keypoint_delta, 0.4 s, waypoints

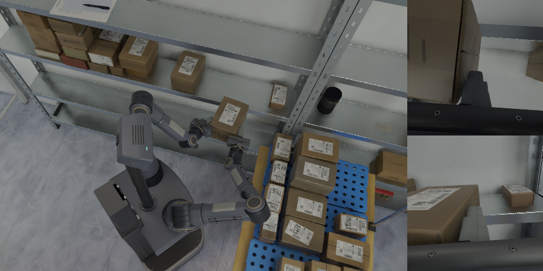R 235 1456 861, 26 -3 97, 97 -1 -26, 0. L 70 1452 906, 52 35 78, -84 6 53, 0. Base. Camera 2583, 2 87 49, 100 -2 0

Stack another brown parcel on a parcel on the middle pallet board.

R484497505484496503493496503 L509496496512499493511498491 B507498486
